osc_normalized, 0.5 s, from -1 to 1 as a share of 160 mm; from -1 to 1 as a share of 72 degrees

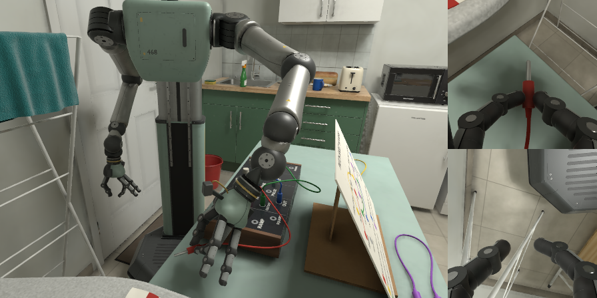R 88 -276 627, 13 -5 -99, 1 100 -5, 25, tips 0 -22 145, 23 102 129, 0 20 147, -23 102 129. L 708 164 869, 27 -63 -73, -92 -38 -1, 7, tips 0 20 144, 23 -85 142, 0 -4 145, -23 -92 138. Base. Camera 1181 210 1281, -93 1 -36, 0 100 1

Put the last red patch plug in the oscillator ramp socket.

[-0.003, 0.001, 0.000, 0.000, 0.000, 0.000, 0.60, 0.000, 0.000, 0.000, 0.000, 0.000, 0.000, 0.000, 0.000, 0.000, 0.000, 0.000, 0.000, -0.180, 0.201, 0.311, 0.294, 0.025, -0.262, 1.00, 0.000, -0.006, -0.002, 0.000, 0.028, 0.012, 0.000, 0.011, -0.009, 0.000, 0.040, 0.020, 0.000, 0.000, 0.000]
